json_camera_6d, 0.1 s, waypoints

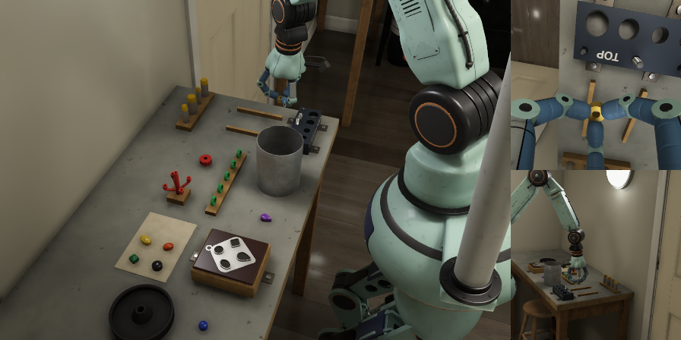R 65 -179 1211, -6 67 74, -63 55 -55, 14, tips 0 -15 132, 13 7 132, -13 7 132. Base. Camera 783, 1 -72 -69
{"arm": {"position": [0.065, -0.179, 1.211], "rotation": [0.774, 0.501, -0.388, -0.630, 0.548, -0.549], "gripper": 0.014, "thumb": [0.000, -0.015, 0.132], "index": [0.013, 0.007, 0.132], "middle": [-0.013, 0.007, 0.132]}, "base": [0.000, 0.000, 0.000]}

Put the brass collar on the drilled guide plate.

{"arm": {"position": [0.103, -0.147, 1.180], "rotation": [0.621, 0.547, -0.562, -0.784, 0.424, -0.453], "gripper": 0.001, "thumb": [0.000, -0.009, 0.128], "index": [0.005, 0.003, 0.126], "middle": [-0.005, 0.003, 0.126]}, "base": [0.001, 0.000, 0.000]}
